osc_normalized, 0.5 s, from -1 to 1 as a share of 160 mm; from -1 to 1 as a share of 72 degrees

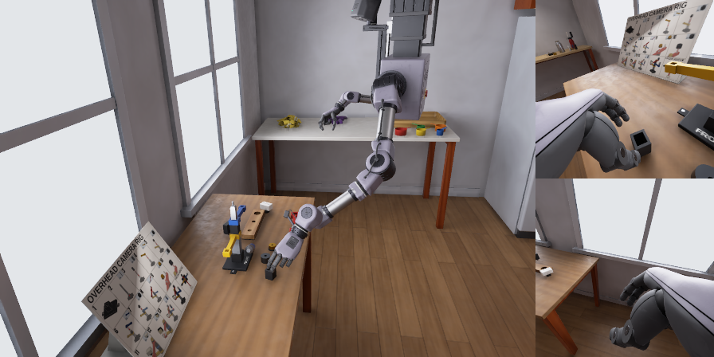R 459 -352 298, -8 46 -88, 99 17 0, 48, tips 15 16 124, 23 78 126, 5 79 125, -11 40 66, -27 38 59. L 318 751 74, 42 -3 -91, -7 -100 0, 51, tips 15 -14 124, 23 -80 125, 5 -80 126, -11 -40 66, -27 -37 59. Base. Camera -196 1803 897, 42 -83 -38, -90 -43 -5

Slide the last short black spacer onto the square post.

[0.000, 0.000, 0.000, 0.000, 0.000, 0.000, 0.00, 0.000, 0.000, 0.000, 0.000, 0.000, 0.000, 0.000, 0.000, 0.000, 0.000, 0.000, 0.000, 0.000, 0.000, 0.000, 0.116, -0.007, -0.243, 0.000, 0.000, 0.000, 0.04, 0.000, -0.026, -0.003, -0.001, 0.014, 0.000, 0.000, 0.013, -0.003, 0.000, 0.000, 0.000, 0.000, 0.000, 0.000, 0.000, 0.000, 0.000]
